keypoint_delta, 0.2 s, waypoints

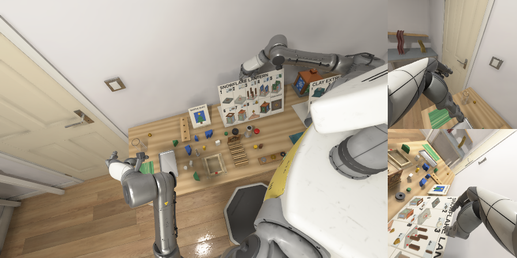R 191 754 750, -4 97 26, -99 0 -15, 27, tips 14 20 134, 17 81 135, 6 47 80, -11 44 71. L -342 595 250, -6 72 69, 99 11 -3, 104, tips 9 10 133, 25 -112 135, 7 -113 135, -11 -113 131. Base. Camera 1853, -13 86 50, 99 15 0

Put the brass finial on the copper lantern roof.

R500500501495501499504501500t500500500i500500500m500500500r500500499 L500500501 B541549524
